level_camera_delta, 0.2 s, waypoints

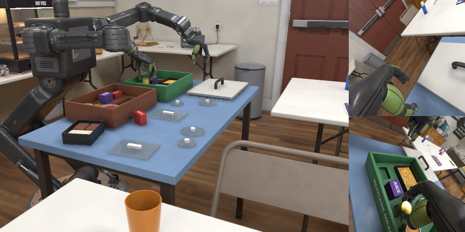R -141 345 1500, 0 100 -3, 98 0 21, 24, tips 16 28 124, 24 64 125, 6 68 125, -10 43 56, -22 42 51. L 135 302 1681, 1 100 0, -82 1 -57, 57, tips 15 -11 124, 23 -82 125, 6 -83 126, -10 -40 66, -21 -39 60. Base. Camera 417, 0 34 94, 100 1 0

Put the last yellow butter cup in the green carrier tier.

R499507500497500501485t501516495i499494498m500491497r500500500l501499500 L500500500500500500499t500500500i500500500m500499500r500500500l500499499 B500500500
